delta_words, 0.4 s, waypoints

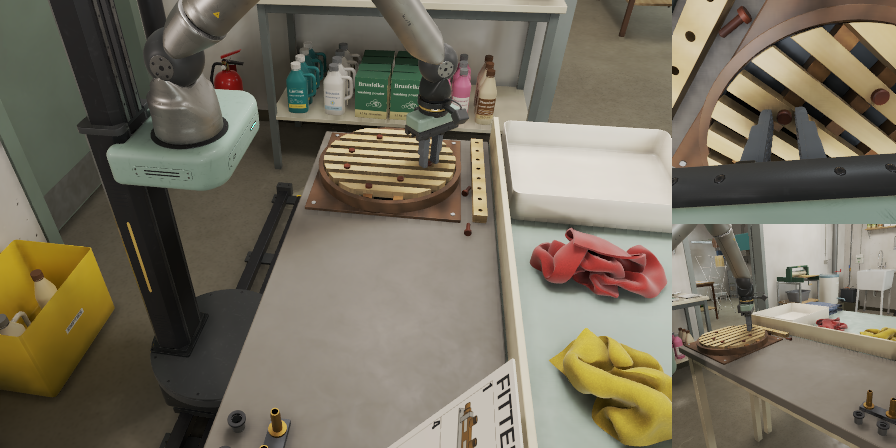R 193 646 1039, 0 100 0, -85 0 -53, 21. Base. Camera 703, -1 62 78, 100 2 0

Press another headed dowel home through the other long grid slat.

R right 3 up 12 near 2 tipaway 0 open 1 B500499500
